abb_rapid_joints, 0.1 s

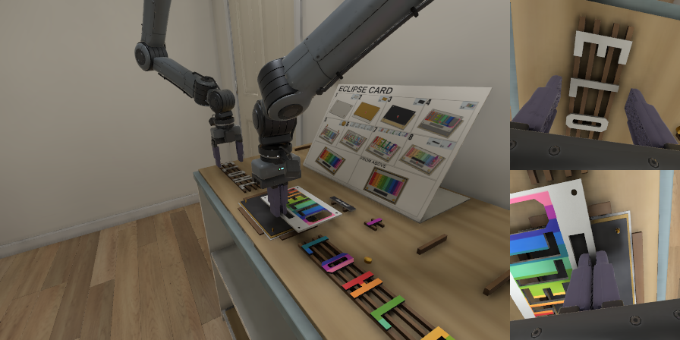R joints -28 50 -85 106 38 -48 -11, -102 -222 51, 0 0 -100, -92 39 0, 6. L joints -5 40 -80 109 -4 -68 -27, 63 119 51, 0 0 -100, 92 -39 0, 74. Torso joints 758. Base. Camera -481 -520 348, 67 64 -38, 66 -75 -8
T_ROB_R: MoveAbsJ [-27.9,50.1,-84.9,106.0,37.5,-47.9,-10.5], vmax, fine, tool0;
T_ROB_R: g_MoveTo 6.2;
T_ROB_L: MoveAbsJ [-4.7,40.2,-80.5,108.8,-3.8,-68.3,-26.7], vmax, fine, tool0;
T_ROB_L: g_MoveTo 74.0;
Set_torso [757.6];
Set_base [0.0,0.0,0.0];

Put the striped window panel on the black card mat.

T_ROB_R: MoveAbsJ [-27.5,45.9,-86.6,104.0,40.8,-49.3,-13.1], vmax, fine, tool0;
T_ROB_R: g_MoveTo 0.0;
Set_base [-0.1,0.1,0.0];
